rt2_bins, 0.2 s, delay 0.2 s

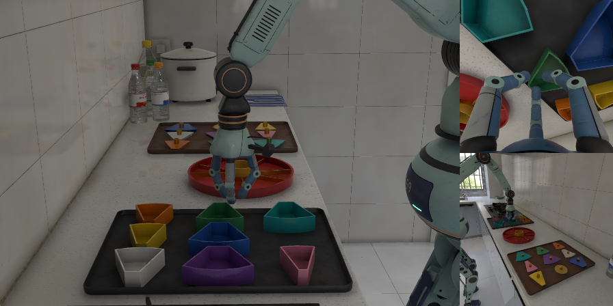R 494 28 71, 0 -1 -100, 93 38 0, 24, tips 0 -20 146, 17 10 146, -17 10 146. Base. Camera 502 1127 514, 0 -95 -30, -100 1 -1

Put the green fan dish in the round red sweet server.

0 128 128 128 128 128 128 211 128 128 128 128 128 128 128 128 128 128 128 128
